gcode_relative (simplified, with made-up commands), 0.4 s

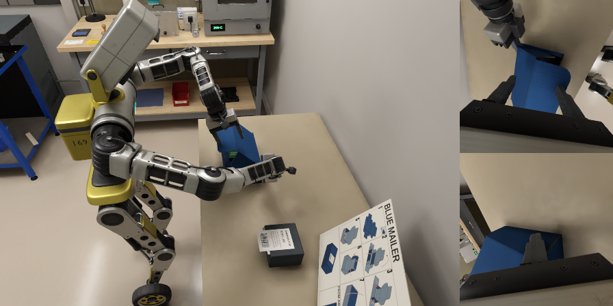R 578 -76 54, 4 64 -77, -6 -76 -64, 0. L 443 -27 208, 34 -3 -94, -94 8 -34, 80. Base. Camera 267 -887 945, 15 72 -68, 98 -20 0

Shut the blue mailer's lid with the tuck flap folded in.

T2 G91 G1 X10.7 Y-1.1 Z-49.9 A0.5 B7.0 C0.1 S80.3
